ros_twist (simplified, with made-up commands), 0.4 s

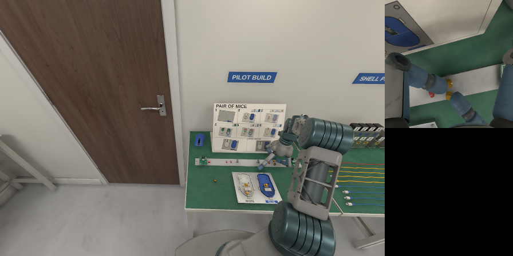R 478 -400 9, 0 0 -100, -94 -34 0, 12, tips 0 -15 128, 124 0 138, 0 16 127, -124 0 138. Base. Camera 24 150 707, 76 -11 -64, -15 -99 0

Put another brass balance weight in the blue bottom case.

twist: {linear: {x: 0.000, y: 0.000, z: -0.024}, angular: {x: 0.00, y: 0.00, z: 0.00}}
gripper: {position: 0.012}
thumb: {thumb_x: 0.000, thumb_y: 0.000, thumb_z: 0.000}
index: {index_x: 0.000, index_y: 0.000, index_z: 0.000}
middle: {middle_x: 0.000, middle_y: 0.000, middle_z: 0.000}
ring: {ring_x: 0.000, ring_y: 0.000, ring_z: 0.000}
cmd_vel: {linear: {x: 0.000, y: 0.000}, angular: {z: 0.000}}
